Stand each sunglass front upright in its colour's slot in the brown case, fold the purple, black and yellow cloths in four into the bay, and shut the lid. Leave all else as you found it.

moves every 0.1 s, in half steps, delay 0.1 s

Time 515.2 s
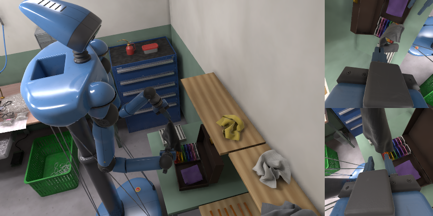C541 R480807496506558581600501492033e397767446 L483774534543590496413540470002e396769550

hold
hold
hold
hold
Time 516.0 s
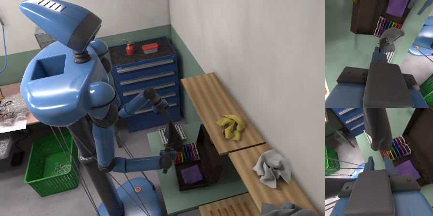C541 R480807496506558581600501492033e397767446 L483774534543590496413540470002e396769550

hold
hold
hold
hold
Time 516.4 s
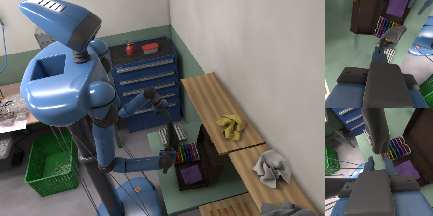C541 R480807496506558581600501492033e397767446 L483774534543590496413540470002e396769550

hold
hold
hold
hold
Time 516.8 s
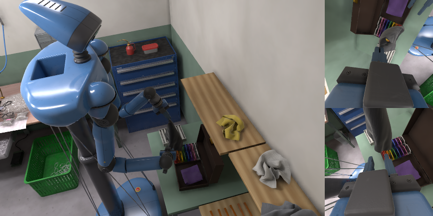C541 R480807496506558581600501492033e397767446 L483774534543590496413540470002e396769550

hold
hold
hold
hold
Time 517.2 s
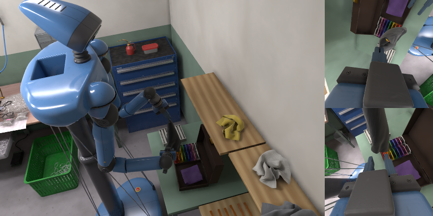C541 R480807496506558581600501492033e397767446 L483774534543590496413540470002e396769550

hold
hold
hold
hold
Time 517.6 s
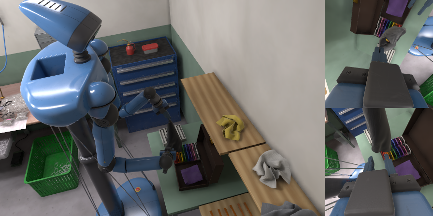C541 R480807496506558581600501492033e397767446 L483774534543590496413540470002e396769550

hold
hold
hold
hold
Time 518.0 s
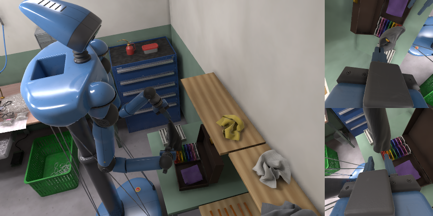C541 R480807496506558581600501492033e397767446 L483774534543590496413540470002e396769550

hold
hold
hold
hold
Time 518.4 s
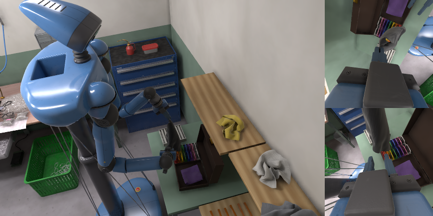C541 R480807496506558581600501492033e397767446 L483774534543590496413540470002e396769550

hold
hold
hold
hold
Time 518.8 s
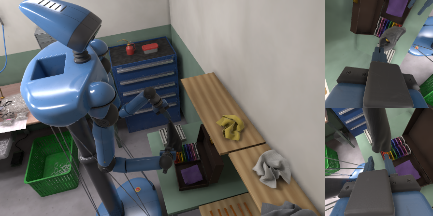C541 R480807496506558581600501492033e397767446 L483774534543590496413540470002e396769550

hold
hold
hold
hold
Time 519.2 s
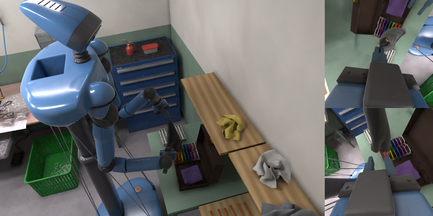C541 R480807496506558581600501492033e397767446 L483774534543590496413540470002e396769550

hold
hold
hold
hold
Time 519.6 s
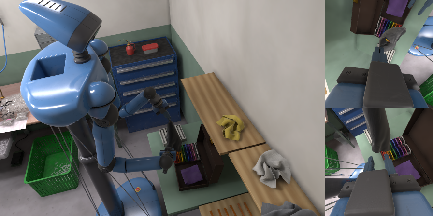C541 R480807496506558581600501492033e397767446 L483774534543590496413540470002e396769550

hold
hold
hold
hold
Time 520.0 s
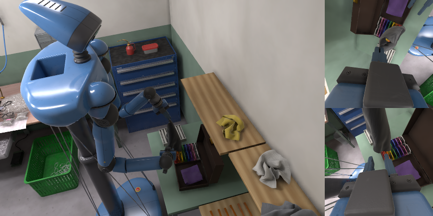C541 R480807496506558581600501492033e397767446 L483774534543590496413540470002e396769550

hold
R500502500 L502500504498492500500
R502504498502502500500 L502502506496484500500
R502504498 L504502506496480502500
R500506500500504500500 L504502506496478502500
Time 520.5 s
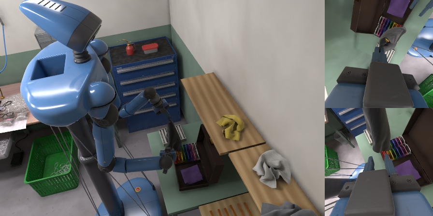C541 R481808495507558582600501491033e397767446 L483774535543590498416539463002e396769550

R500506502500504500500 L504500508494478500500
R500504504502504500500 L504500508494476500500
R498504506502504498500 L506502508494474500500
R498506506500504498500 L506502508494474500500
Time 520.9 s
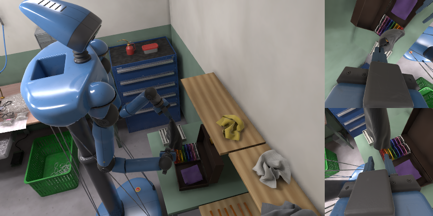C541 R481809496509557582599501488033e396766446 L484774536542591502424537447002e398769550

R498504506500504500500 L504500510494474500500
R498504508502506500500 L504500510494472500500
R498504508502506500500 L506502508494470498500
R498502508500504500500 L506502508494470498500
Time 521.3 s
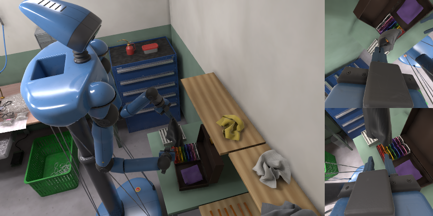C541 R480810497512556582599500485033e394766446 L485775538542591506435534432002e399769550

R498502510502506500500 L506500510492470498500
R498504510502506500500 L506500510492470498500
R498502510502506500500 L506500510494468498500
R498502510502506498500 L506500510494468496500
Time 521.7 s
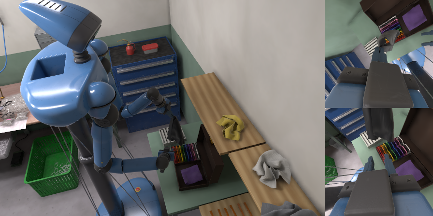C541 R480811500516556582598500481033e392765444 L487775540541591511456530416002e401769549

R498502510500506498500 L504500510494468496500
R496502510500506500500 L504500510494468496500
R496502510502506500500 L506500510494468496500
R498502510502506500500 L506500510492468496500
